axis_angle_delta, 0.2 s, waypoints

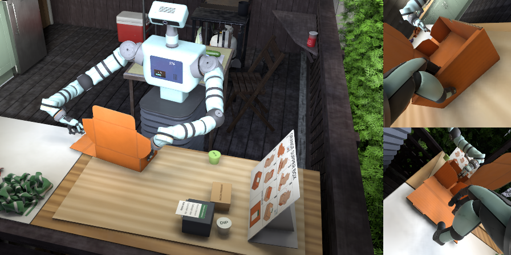R 504 -293 40, 1 29 -96, 2 96 29, 24, tips 13 13 91, 13 64 91, 5 37 62. L 539 110 48, 1 -3 -100, 1 100 -3, 4, tips 13 -32 103, 18 -49 105, 3 -49 103. Base. Camera 1875 839 1263, -77 -30 -56, -38 92 4

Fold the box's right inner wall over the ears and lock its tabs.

right position: -0.1 0.3 -2.2; rotation: 0.86 -0.51 -0.08 0.3; gripper: 2.3; thumb: 0.0 0.1 0.0; index: -0.1 0.0 0.0; middle: 0.1 0.0 0.0
left position: 0.0 0.0 -0.2; rotation: -0.14 0.85 -0.51 0.4; gripper: 0.0; thumb: 0.2 -2.0 -0.9; index: 0.0 1.2 -0.5; middle: 0.1 0.7 -0.4
base: 0.0 0.0 0.0
